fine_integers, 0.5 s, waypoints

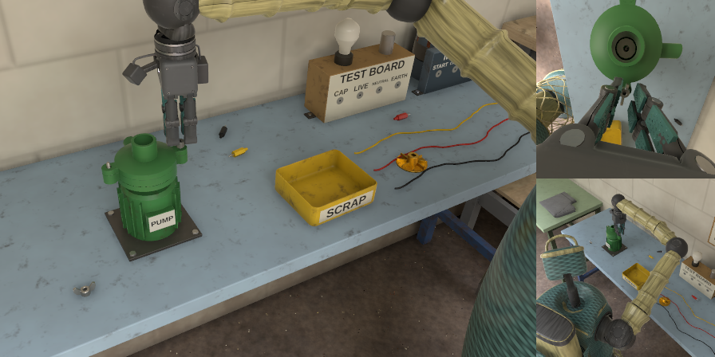R 723 158 974, 0 0 -100, 81 -58 0, 20. Camera 108 717 1519, 47 -63 -62, -78 -63 5
72304,15829,97435,-27916,-14353,-17,2000

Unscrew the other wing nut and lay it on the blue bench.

72301,15946,98815,-30055,-9057,-17,2000
